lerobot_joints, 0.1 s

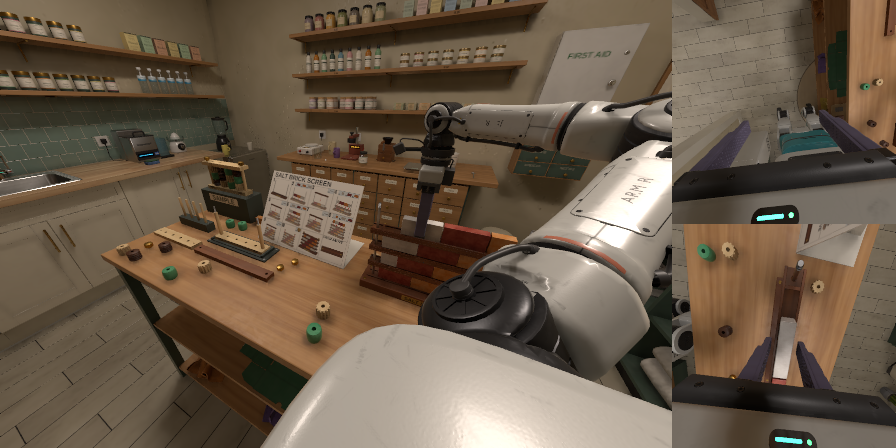R joints 53 134 -58 96 -65 90 -31, 145 -644 236, 0 0 -100, 1 -100 0, 47. L joints 162 10 -126 68 -21 108 -135, 363 84 492, 0 0 -100, 0 -100 0, 128. Torso joints 389. Base. Head -63 29. Camera 111 -81 525, 40 -78 -48, -89 -45 0
{"right_j1.pos": 52.8, "right_j2.pos": 133.9, "right_j3.pos": -58.0, "right_j4.pos": 96.3, "right_j5.pos": -65.1, "right_j6.pos": 90.3, "right_j7.pos": -30.8, "right_grip.pos": 36, "left_j1.pos": 161.5, "left_j2.pos": 9.7, "left_j3.pos": -126.2, "left_j4.pos": 67.6, "left_j5.pos": -21.5, "left_j6.pos": 107.5, "left_j7.pos": -135.2, "left_grip.pos": 100, "t1.pos": 389.1, "forward.pos": 0.0, "left.pos": 0.0, "turn_left.pos": 0.0, "pan.pos": -62.9, "tilt.pos": 28.6}

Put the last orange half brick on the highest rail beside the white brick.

{"right_j1.pos": 52.5, "right_j2.pos": 133.9, "right_j3.pos": -57.3, "right_j4.pos": 95.9, "right_j5.pos": -64.8, "right_j6.pos": 90.9, "right_j7.pos": -31.0, "right_grip.pos": 36, "left_j1.pos": 161.5, "left_j2.pos": 9.6, "left_j3.pos": -126.2, "left_j4.pos": 67.6, "left_j5.pos": -21.5, "left_j6.pos": 107.5, "left_j7.pos": -135.2, "left_grip.pos": 100, "t1.pos": 389.2, "forward.pos": 0.2, "left.pos": 0.0, "turn_left.pos": 0.0, "pan.pos": -62.9, "tilt.pos": 28.6}
